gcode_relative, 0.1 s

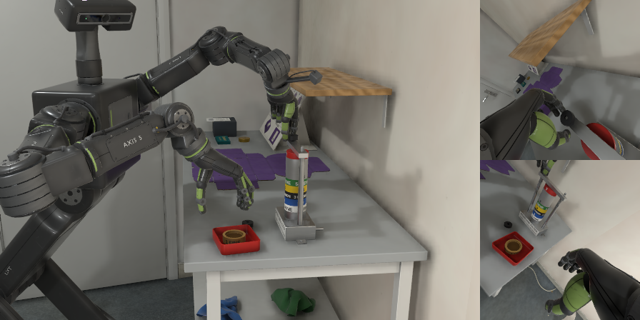R 410 -249 171, 1 0 -100, 86 52 1, 71, tips 15 4 124, 21 90 126, 4 90 125, -12 90 122, -27 90 109. L 528 104 252, 0 4 -100, -18 -98 -4, 33, tips 15 -22 124, 24 -70 126, 6 -70 125, -10 -40 66, -22 -39 60. Base. Camera 598 -1274 558, -14 95 -27, 99 15 0

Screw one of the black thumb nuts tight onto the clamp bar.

T1 G91 G1 X0.6 Y0.1 Z-0.2 A0.0 B0.0 C0.0 S70.9
T2 G91 G1 X2.1 Y-0.4 Z-0.1 A0.0 B0.1 C2.3 S24.7
T2 M100 (thumb) 0.1 -3.2 -0.5
T2 M100 (middle) 0.0 2.4 0.0
